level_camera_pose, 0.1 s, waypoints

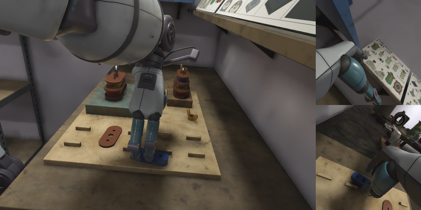R -1 290 396, 1 100 0, -17 0 -99, 44, tips 22 26 154, 30 90 155, 6 90 154. L -74 27 921, 70 -8 -71, -65 35 -68, 119, tips 21 13 152, 30 -130 154, 6 -130 154. Camera 350, 3 43 90, 100 -7 0
R500572349501600500483500401044t500500500i500500500m500500500 L482507480570492429435535432119t500500500i500500500m500500500

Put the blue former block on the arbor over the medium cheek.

R500573349501600500484501401042t500501500i500499500
